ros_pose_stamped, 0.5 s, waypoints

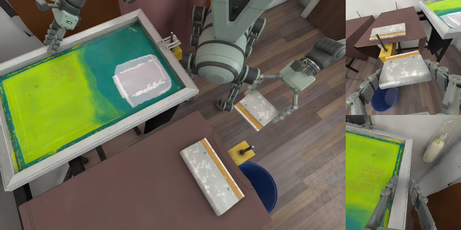R 493 -653 780, 54 -55 -64, -71 -70 0, 32. L 548 138 775, 65 -51 -56, -61 -80 2, 109. Camera 863 -73 1332, -36 -10 -93, -26 97 0
right_pose: {position: {x: 0.4932, y: -0.6532, z: 0.7797}, orientation: {x: 0.835, y: -0.348, z: 0.394, w: 0.163}}
right_gripper: {position: 0.0323}
left_pose: {position: {x: 0.5475, y: 0.1377, z: 0.7750}, orientation: {x: 0.838, y: -0.279, z: 0.443, w: 0.157}}
left_gripper: {position: 0.1090}

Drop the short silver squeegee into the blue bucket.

right_pose: {position: {x: 0.4935, y: -0.6524, z: 0.7755}, orientation: {x: 0.837, y: -0.348, z: 0.390, w: 0.162}}
right_gripper: {position: 0.0000}
left_pose: {position: {x: 0.6069, y: 0.2694, z: 0.6471}, orientation: {x: 0.859, y: -0.226, z: 0.441, w: 0.127}}
left_gripper: {position: 0.0996}
